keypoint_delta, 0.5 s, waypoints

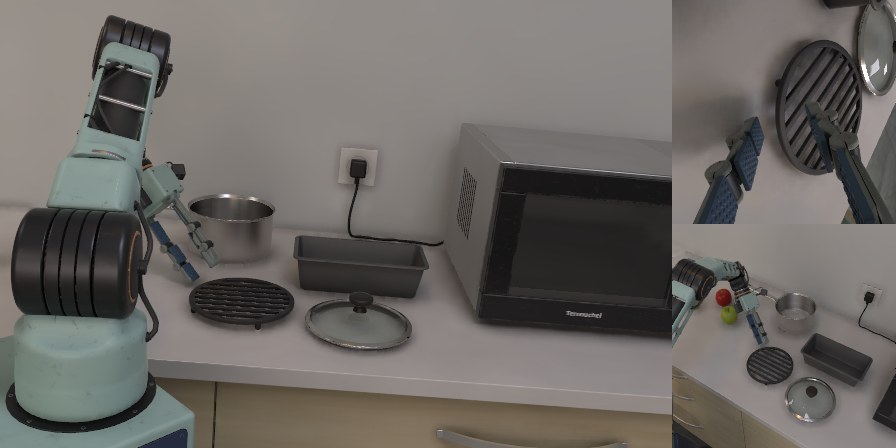R -200 489 1204, 64 73 -25, 68 -68 -26, 46. Camera 537, 3 31 95, 100 -9 0

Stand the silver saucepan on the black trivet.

R585382563407528549413580502
